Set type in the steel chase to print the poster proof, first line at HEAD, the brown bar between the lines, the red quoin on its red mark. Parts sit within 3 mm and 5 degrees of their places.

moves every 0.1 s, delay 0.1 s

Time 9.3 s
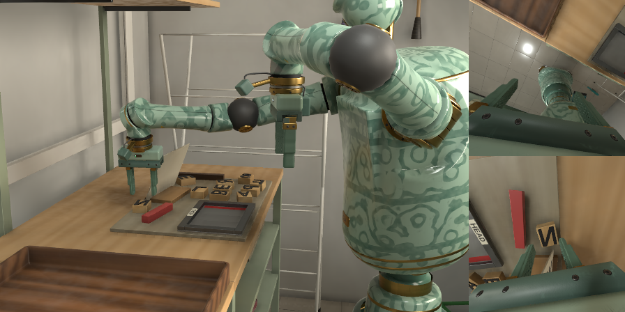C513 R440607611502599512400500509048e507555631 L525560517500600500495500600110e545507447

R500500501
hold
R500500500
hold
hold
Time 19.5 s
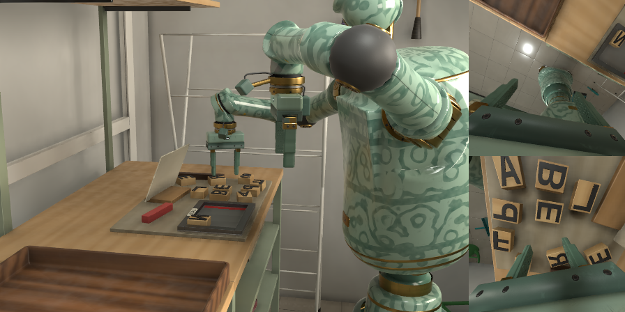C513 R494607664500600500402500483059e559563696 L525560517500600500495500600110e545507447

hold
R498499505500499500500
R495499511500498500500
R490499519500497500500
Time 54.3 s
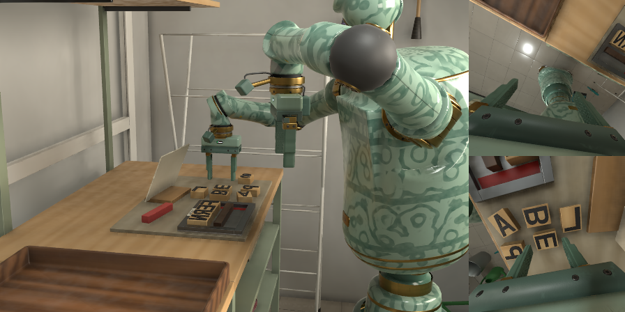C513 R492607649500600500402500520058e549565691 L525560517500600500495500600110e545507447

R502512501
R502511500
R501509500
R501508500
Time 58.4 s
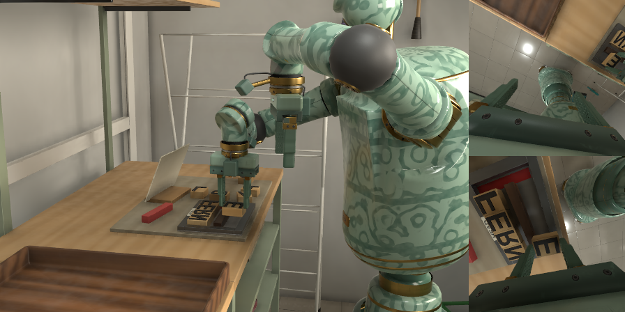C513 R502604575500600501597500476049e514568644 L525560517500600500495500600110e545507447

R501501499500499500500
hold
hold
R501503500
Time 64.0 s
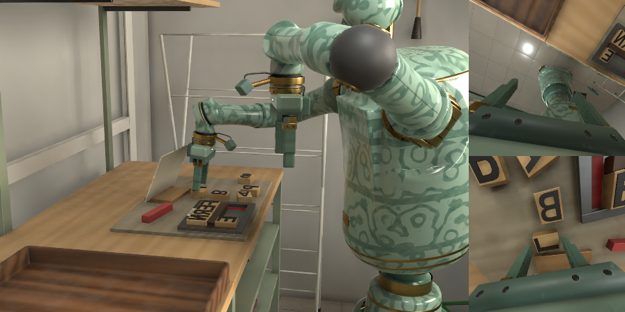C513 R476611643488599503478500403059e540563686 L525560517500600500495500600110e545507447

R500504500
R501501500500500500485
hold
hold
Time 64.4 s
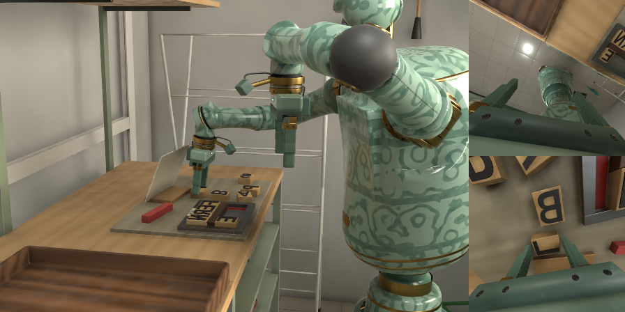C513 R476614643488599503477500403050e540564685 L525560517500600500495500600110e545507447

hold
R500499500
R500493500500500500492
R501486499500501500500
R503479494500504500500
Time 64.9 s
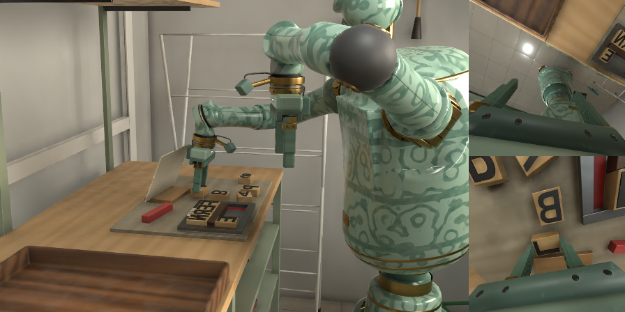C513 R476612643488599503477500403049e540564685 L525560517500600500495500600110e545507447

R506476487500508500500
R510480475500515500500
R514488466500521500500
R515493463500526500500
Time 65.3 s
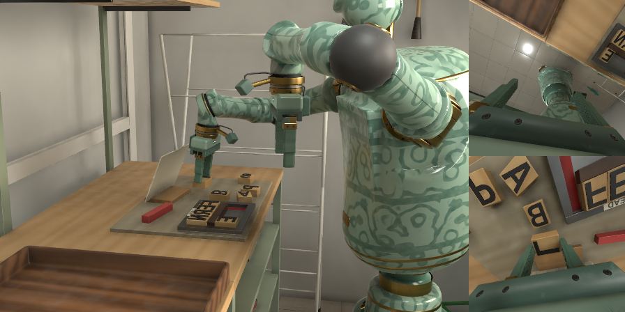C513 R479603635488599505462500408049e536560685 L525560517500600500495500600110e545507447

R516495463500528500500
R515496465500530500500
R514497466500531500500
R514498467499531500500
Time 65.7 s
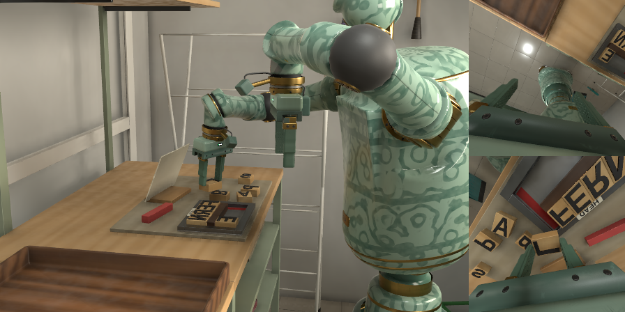C513 R486602620491599510427500431049e528556678 L525560517500600500495500600110e545507447

R515498467499531500500
R515498466500531500500
R515499466500530500500
R515500464500529501500
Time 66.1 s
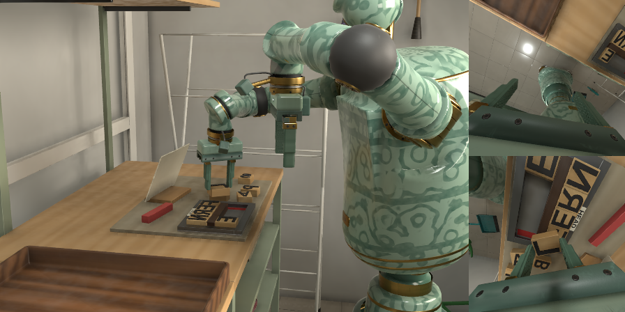C513 R492601605497599512405500470049e519551669 L525560517500600500495500600110e545507447

R515501464500528501500e483493471
R515503464500525500500
R514504466499521500500
R510506476499515500500
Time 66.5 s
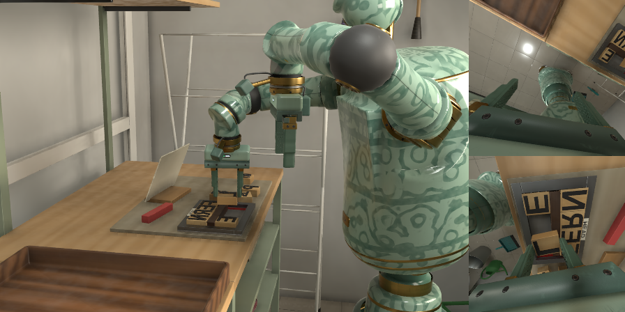C513 R498602590501599513400500508049e511547656 L525560517500600500495500600110e545507447

R506507486499508500500
R503504494
R501501499500501501500
hold
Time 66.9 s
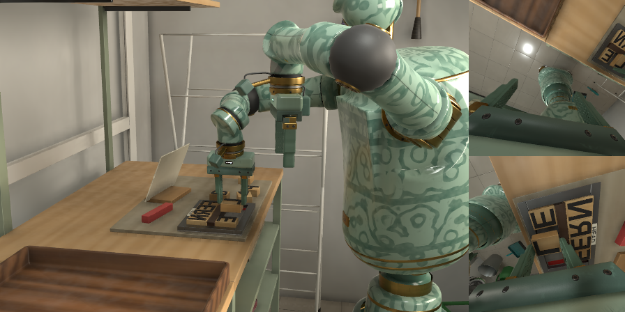C513 R501604585503599512402500519049e509547650 L525560517500600500495500600110e545507447

R501499500500500500500
R501500500
R500504500
R500508500
R501508500
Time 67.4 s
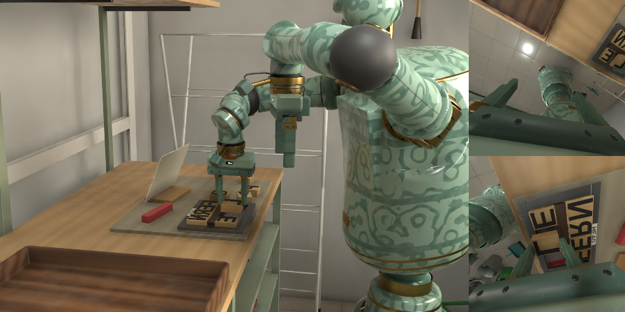C513 R501606585503599512402500519049e509548650 L525560517500600500495500600110e545507447

R500507500
R498506500
R496504500
R497502500
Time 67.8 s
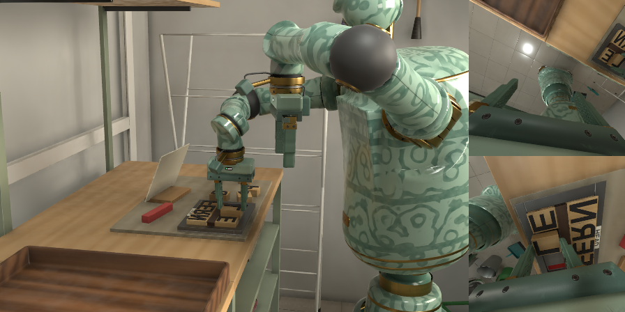C513 R500609585503599512402500519049e509550650 L525560517500600500495500600110e545507447

R499502499
R500503498
R500504498
R500505499
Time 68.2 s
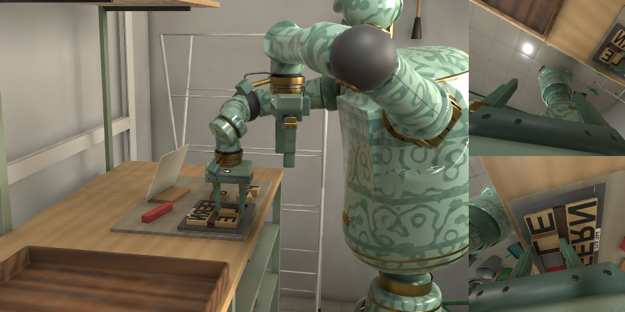C513 R499610584502599512402500519049e510551650 L525560517500600500495500600110e545507447

R500505499
R500503500
hold
hold
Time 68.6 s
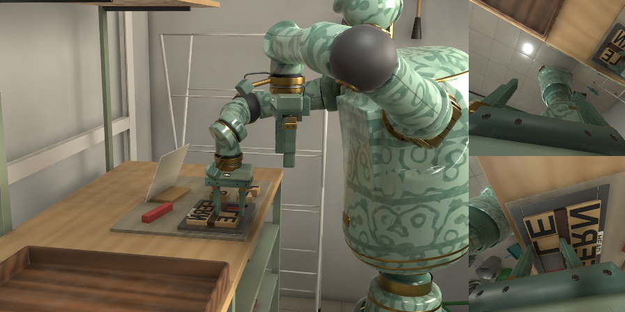C513 R499612584502599512402500519049e510553649 L525560517500600500495500600110e545507447

R500500500500501500510
R500500500500501500507
R500499500
R501494500
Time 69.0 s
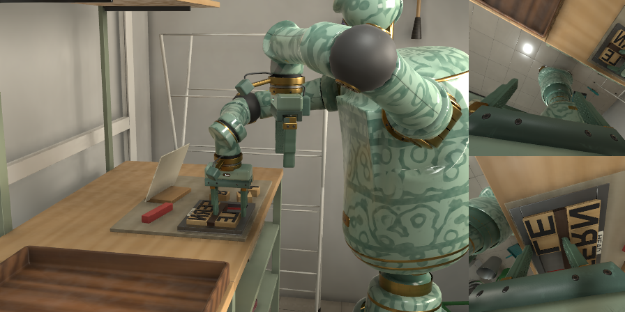C513 R499612584503599512402500520058e510553649 L525560517500600500495500600110e545507447

R501488502500498500500
R502484510500490500500e503495511
R504485520499482500500
R505489527498475500500
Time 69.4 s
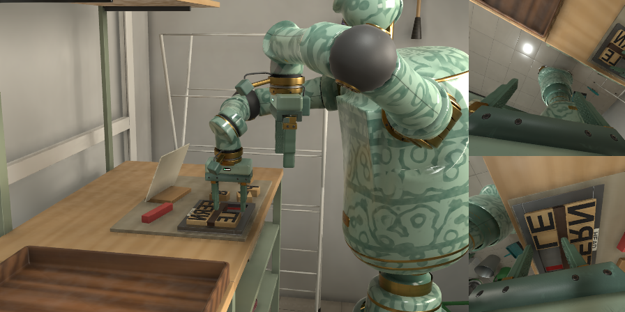C513 R499608585502599512401500514056e510550651 L525560517500600500495500600110e545507447

R506493529498471499503
R506495528498469499500
R505496527498467499500
R505497526499467499500
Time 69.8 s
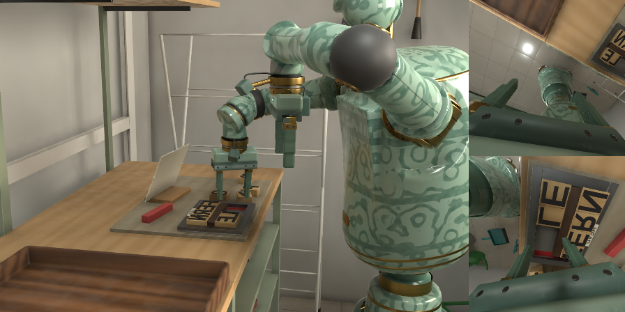C513 R501604597498600508404500473059e516552664 L525560517500600500495500600110e545507447

R505498526499467498500e521511525
R505499525498466498500
R506499525498466498500
R506499526499467498500
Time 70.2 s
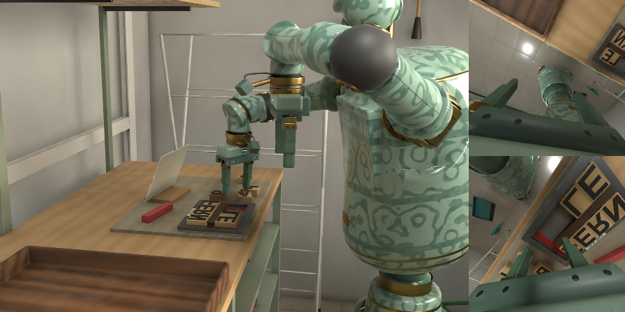C513 R503603608496600504428500431059e526557676 L525560517500600500495500600110e545507447

R506500526499467498500
R507501527499467497500
R507501528500469497500
R506503529500472498500
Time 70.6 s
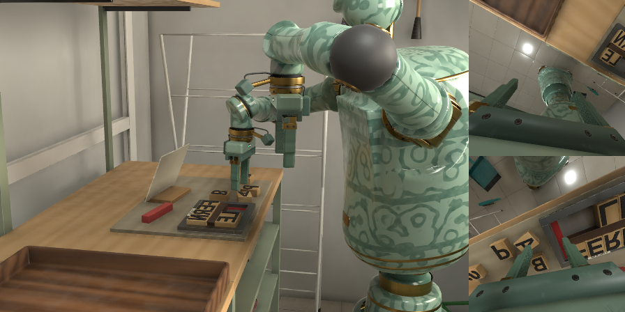C513 R506603620498600500469500405059e536558685 L525560517500600500495500600110e545507447

R506505527500476499500
R505506519500483499500
R503507511500490499500
R501504505500495499500e505505501
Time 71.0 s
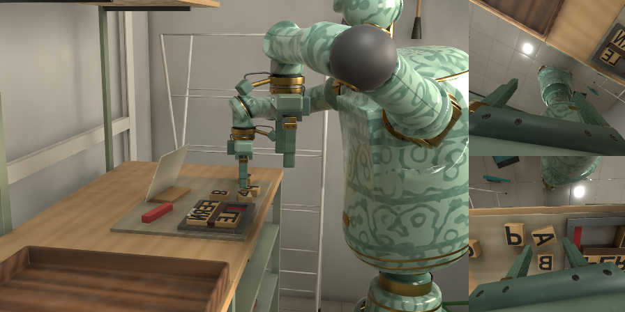C513 R508605630500600500503500400059e546557692 L526560517500600500495500600110e545507447

hold
R500500500
hold
R500501499
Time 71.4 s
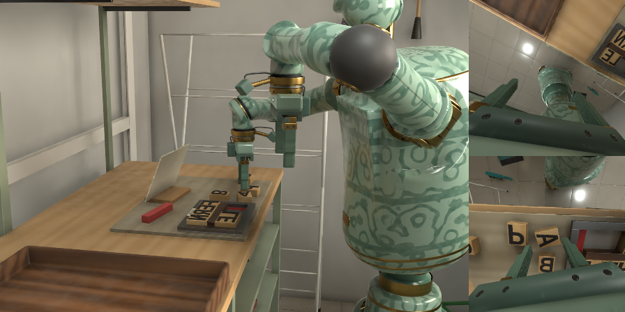C513 R508606632500600500507500400059e547559692 L525560517500600500495500600110e545507447

R501505498
R503510498
R503512498500500501500
R502512499
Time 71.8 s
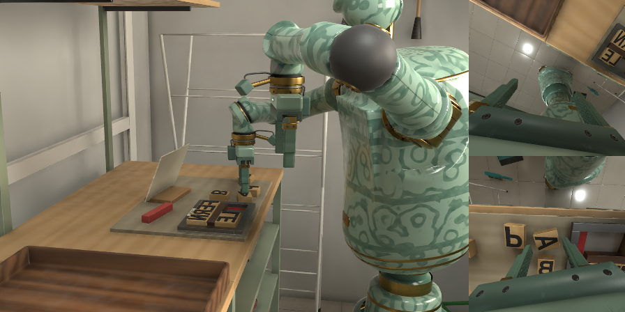C513 R509609631500600500507500400059e547560692 L525560517500600500495500600110e545507447

R501510500
R501508500
hold
R500501500500500500485
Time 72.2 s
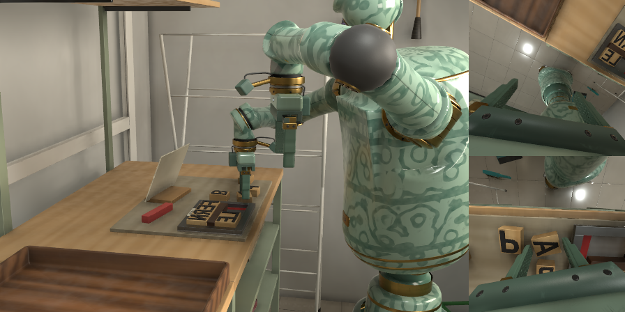C513 R509614631500600500507500400059e549562692 L525560517500600500495500600110e545507447

hold
hold
hold
R500498500500500500492
R500493499
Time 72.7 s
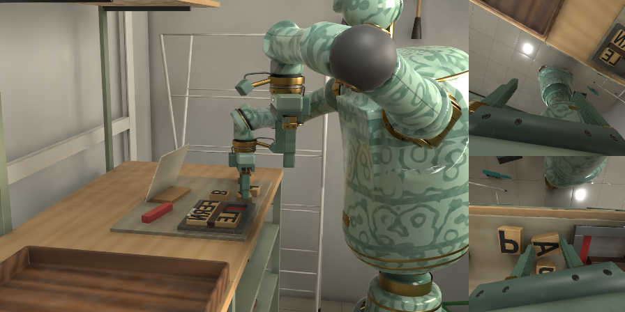C513 R509614631500600500507500400049e549562692 L525560517500600500495500600110e545507447

R501487499500501500500
R501481497500504500500
R499477493500509500500
R497480485500519500500
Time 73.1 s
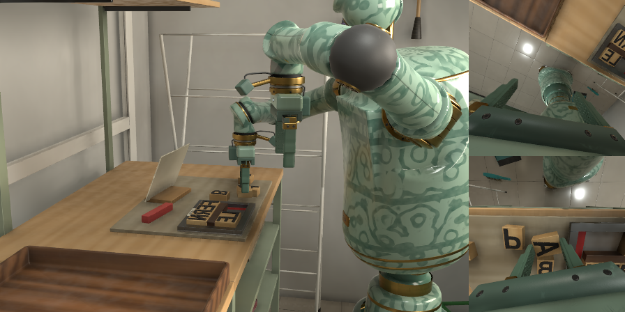C513 R509607630500600500503500400049e547560692 L525560517500600500495500600110e545507447

R496487478500528500500
R496492476500532500500
R496495477500534500500
R497496478500534500500
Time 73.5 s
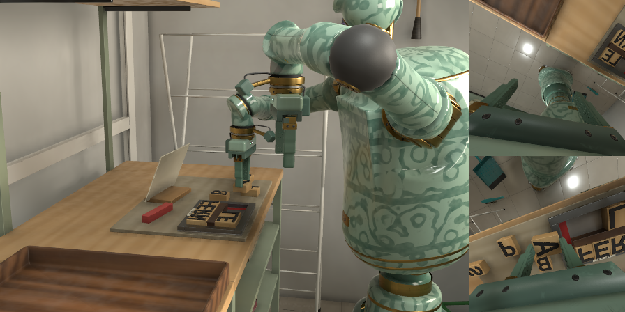C513 R507602621500600500463500407049e538557687 L525560517500600500495500600110e545507447

R497497478500535501500
R496498478500535501500
R496499479500535500500
R497499479500535500500
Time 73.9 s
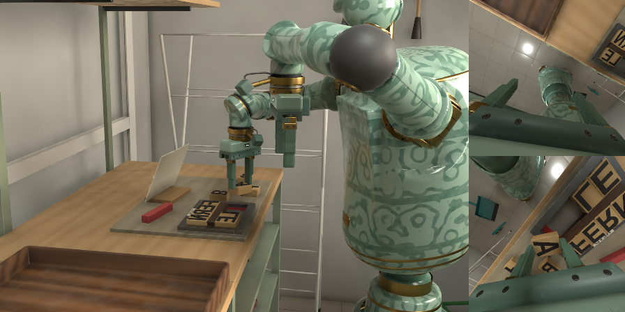C513 R505602612500600500422500437049e530555681 L525560517500600500495500600110e545507447

R497499479500535501500
R496500477499535501500e484497482
R496501477499534501500e485499481
R496503477500531501500
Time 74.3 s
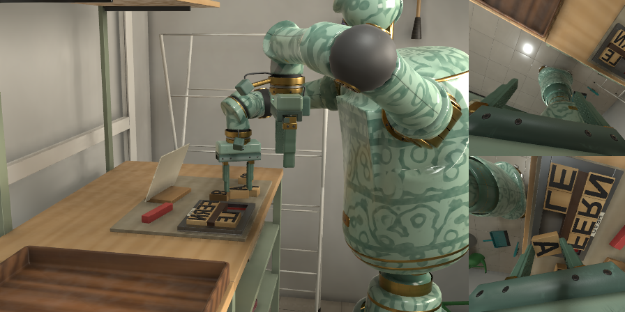C513 R504602602500600500401500484049e523553674 L526560517500600500495500600110e545507447

R497505479500526500500
R498506485500518500500
R499506492499511500500
R500504497499505501500
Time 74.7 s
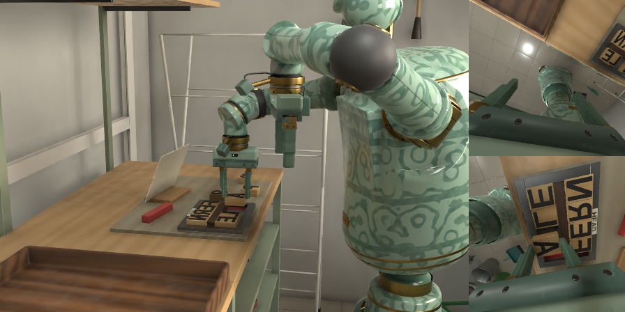C513 R503604595500600500401500517049e517552666 L525560517500600500495500600110e545507447

hold
R500500500500500500500
hold
hold
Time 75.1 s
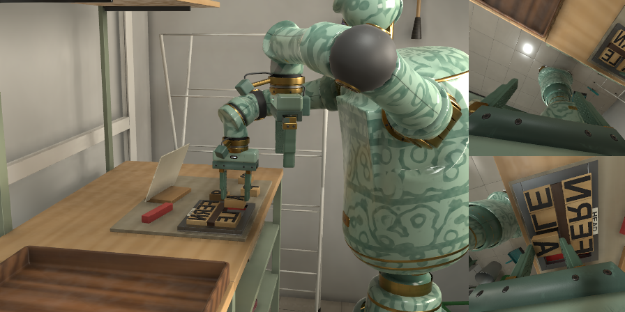C513 R502605594500600500402500520049e517553666 L525560517500600500495500600110e545507447

R500503501
R500506501501500500500
R500507501
R500507500
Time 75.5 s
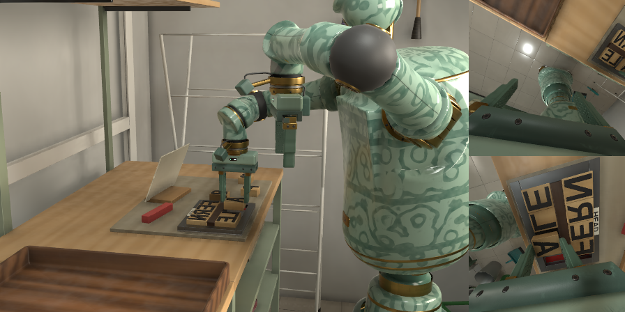C513 R502607594500600501402500520049e517554665 L525560517500600500495500600110e545507447

R498505500
R497504500
R497502500
R498502499
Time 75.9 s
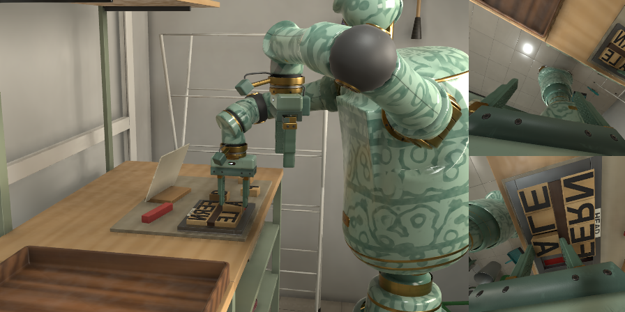C513 R501609594500600500402500520049e517555665 L525560517500600500495500600110e545507447

R499503498
R499505498
R499506499
R500505500
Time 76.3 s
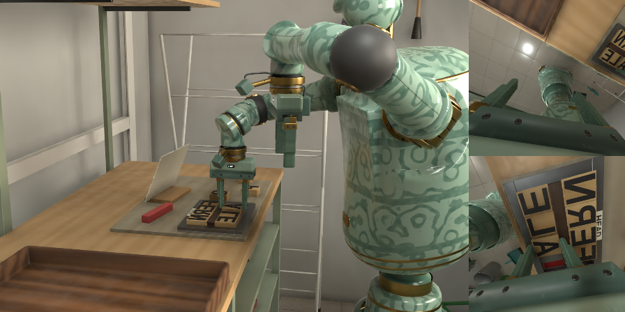C513 R501611594500600500402500520049e517556664 L525560517500600500495500600110e545507447

R500503500
hold
hold
R500500500500500500510
R500500500500500500507
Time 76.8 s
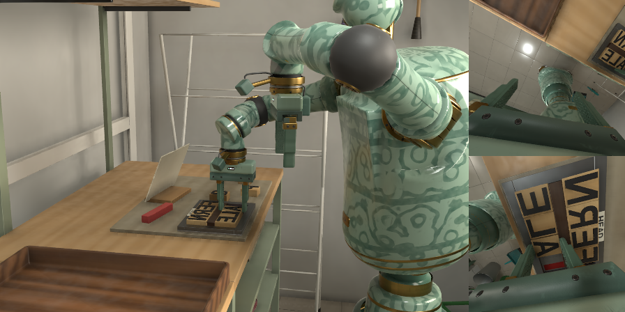C513 R501612593500600500402500520049e518557664 L525560517500600500495500600110e545507447

hold
R500500500
R500499500
R500494500
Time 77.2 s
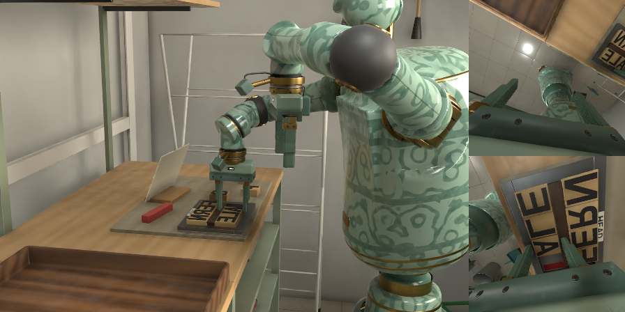C513 R501612594500600501402500520056e518557664 L525560517500600500495500600110e545507447

R501488502500501500500
R503486514500505500500
R505486528500511500503
R506489538499516500500
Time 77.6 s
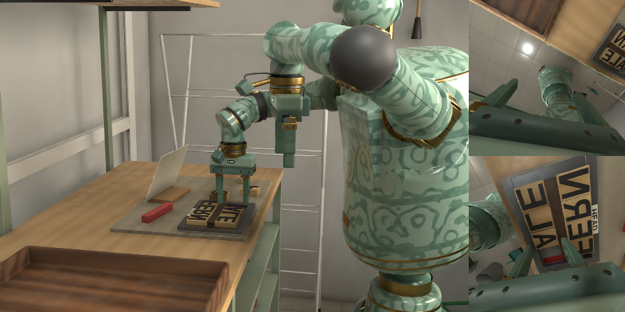C513 R501608597500600501403500525056e518554666 L525560517500600500495500600110e545507447

R506493542499519500500e527493536
R506495543500521500500e529493533
R506496542501523500500e530492531
R507497540500524500500
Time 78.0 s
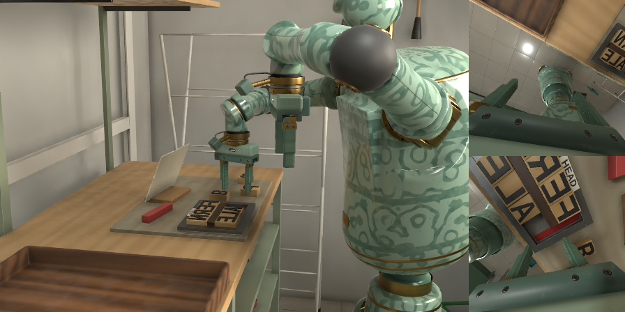C513 R503604615500600500414500551059e529550681 L525560517500600500495500600110e545507447

R507498539500525500500
R506497540500525500500
R505497539500525500500
R506498538500525500500
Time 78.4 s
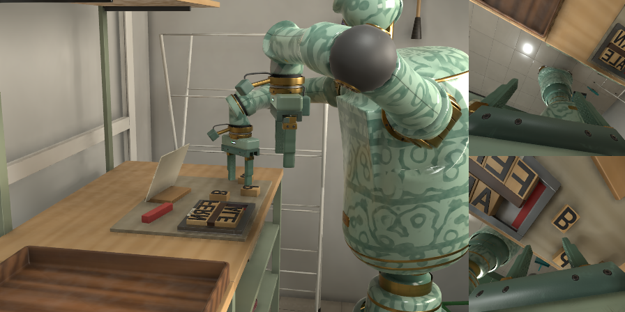C513 R506603632500600500439500579059e543546693 L525560517500600500495500600110e545507447

R506499538500525500500
R506499539500525500500
R505499540500525500500
R506500540501525500500
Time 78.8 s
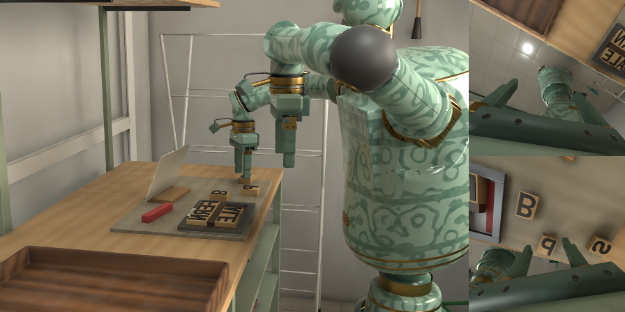C513 R508603649499600499472500596059e557542700 L525560517500600500495500600110e545507447

R506500540501524500500
R506500542500523500500
R506501543500521500500
R506503540500518500500
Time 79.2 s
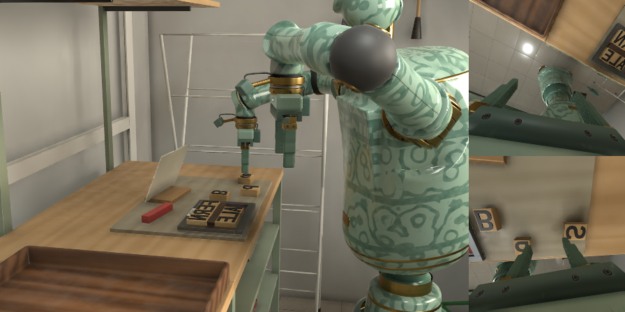C513 R510603667500600500507500600059e570538704 L525560517500600500495500600110e545507447

R505505536500515500500
R504506526500510500500
R503506515501505500500
R501504506501502500500
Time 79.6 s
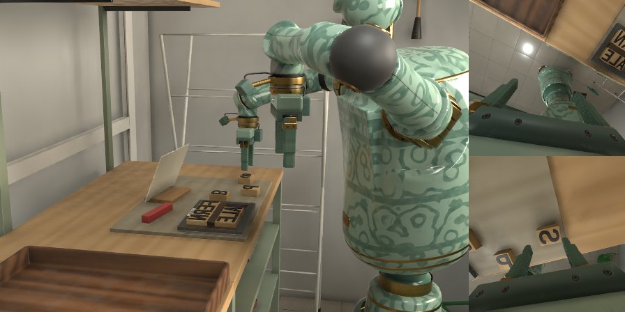C513 R512606680500600500526500597059e578535705 L525560517500600500495500600110e545507447

hold
hold
hold
R499505500
R497510501500499500500
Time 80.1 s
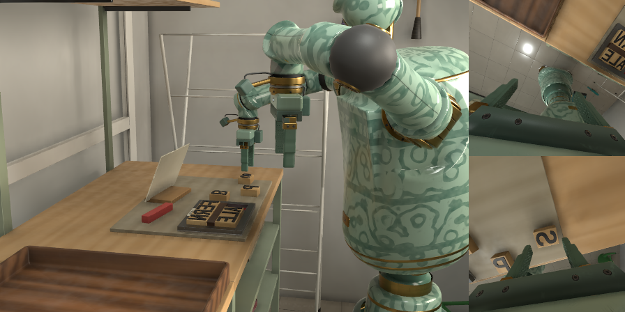C513 R512606681500600500527500596059e579535705 L525560517500600500495500600110e545507447

R497512501
R498512501
R500510500
R500508500
